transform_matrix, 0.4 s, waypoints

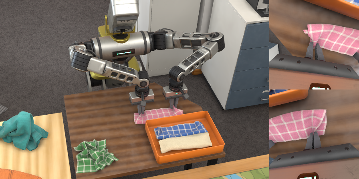R 374 19 814, 1 0 -100, 0 -100 0, 2. L 378 187 815, 1 0 -100, 0 -100 0, 9. Base. Camera 1632 -406 2164, -71 22 -67, 28 96 2
right matrix: 1.000 0.003 0.005 0.374 0.003 -1.000 -0.004 0.019 0.005 0.004 -1.000 0.814; gripper: 0.002
left matrix: 1.000 -0.003 0.007 0.378 -0.003 -1.000 0.004 0.187 0.007 -0.004 -1.000 0.815; gripper: 0.009
base: 0.000 0.000 0.000

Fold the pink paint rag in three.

right matrix: 0.997 0.008 0.080 0.373 0.008 -1.000 0.004 0.017 0.080 -0.003 -0.997 0.822; gripper: 0.030
left matrix: 1.000 -0.004 0.003 0.378 -0.004 -1.000 0.002 0.186 0.003 -0.002 -1.000 0.812; gripper: 0.008
